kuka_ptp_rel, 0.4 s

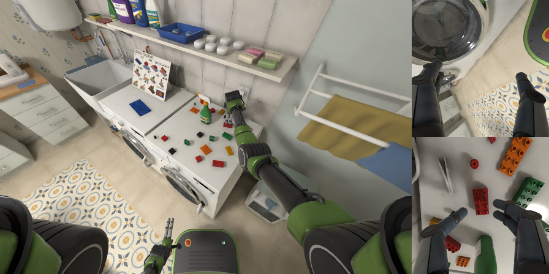R joints -7 50 49 -15 -61 -157, 800 -155 911, 0 0 -100, -97 22 0, 46, tips 0 -32 145, 12 31 146, -12 31 146. L joints -7 -34 74 -1 -33 8, 202 220 512, 72 0 -69, -69 0 -72, 126, tips 0 75 145, 12 -74 147, -12 -74 147. Torso joints 595. Base. Head 0 52. Camera 108 1 1595, 62 0 -78, 0 -100 0

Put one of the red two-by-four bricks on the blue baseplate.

R: PTP_REL {A1 -0.08, A2 -0.27, A3 -3.25, A4 -0.47, A5 3.47, A6 0.89}
R: GRIP(45.3)
L: PTP_REL {A1 -0.21, A2 0.02, A3 -0.08, A4 -0.05, A5 0.08, A6 0.25}
